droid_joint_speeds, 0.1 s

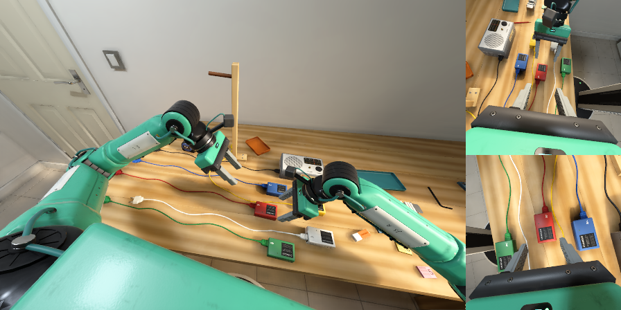R joints 51 38 -59 129 -105 86 -15, 416 -58 79, -3 44 -90, 100 7 0, 68. L joints 54 50 -41 136 -86 82 -8, 407 109 210, 4 -62 -78, -100 -7 0, 50. Torso joints 578. Camera 132 25 571, 67 22 -71, 31 -95 0

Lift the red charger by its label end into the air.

[-0.13, -0.10, -0.15, -0.13, -0.27, -0.13, 0.02, 0.38, 0.00, 0.00, 0.00, 0.00, 0.00, 0.00, 0.00, 0.55, 0.000]
